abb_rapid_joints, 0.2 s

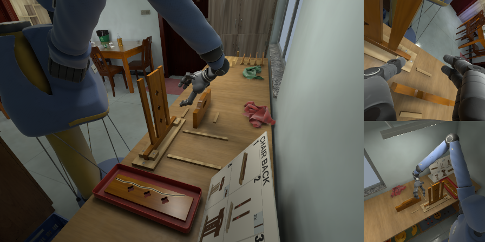R joints -28 136 -3 115 -9 67 85, 549 -360 195, -38 66 -65, 40 75 52, 90, tips 0 -57 176, 15 55 178, -15 55 178. Torso joints 574. Base. Camera 229 -1143 587, 30 78 -55, 92 -40 -6
MoveAbsJ [-27.9,135.7,-2.6,114.7,-9.2,66.6,85.4], vmax, fine, tool0;
g_MoveTo 89.9;
Set_thumb [0.0,-57.3,176.4];
Set_index [15.2,55.2,178.0];
Set_middle [-15.2,55.2,177.8];
Set_torso [574.2];
Set_base [0.0,0.0,0.0];

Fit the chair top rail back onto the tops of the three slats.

MoveAbsJ [-26.9,136.7,0.0,116.1,-13.6,61.4,77.8], vmax, fine, tool0;
g_MoveTo 90.4;
Set_thumb [0.0,-57.0,176.5];
Set_index [15.2,55.5,178.0];
Set_middle [-15.2,55.5,177.8];
